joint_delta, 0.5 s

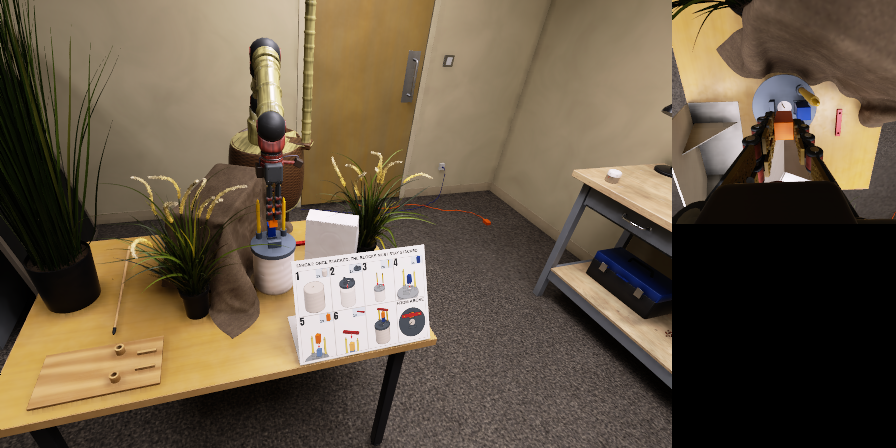R joints -20 38 19 55 0 68 83, 739 257 303, 0 0 -100, -89 -45 0, 25. Torso joints 235. Base. Camera 1749 576 943, -84 -9 -54, -16 98 7

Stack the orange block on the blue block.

R502440537572500452498489
